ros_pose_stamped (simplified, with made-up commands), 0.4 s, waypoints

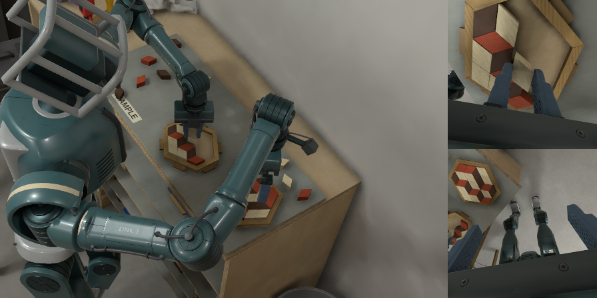R 476 -69 396, 0 0 -100, 0 -100 0, 110. L 315 310 75, 0 1 -100, 99 10 0, 26. Base. Camera 319 -927 1527, 5 63 -77, 100 3 8
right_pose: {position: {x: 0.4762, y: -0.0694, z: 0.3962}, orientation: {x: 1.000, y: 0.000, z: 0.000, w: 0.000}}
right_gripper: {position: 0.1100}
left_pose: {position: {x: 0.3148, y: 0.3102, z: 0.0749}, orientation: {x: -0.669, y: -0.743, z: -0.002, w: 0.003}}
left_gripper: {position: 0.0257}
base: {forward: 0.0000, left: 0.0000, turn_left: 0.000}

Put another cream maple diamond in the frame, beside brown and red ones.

left_pose: {position: {x: 0.3166, y: 0.3117, z: 0.0651}, orientation: {x: -0.669, y: -0.743, z: -0.002, w: 0.003}}
left_gripper: {position: 0.0212}
base: {forward: -0.0001, left: -0.0001, turn_left: 0.000}
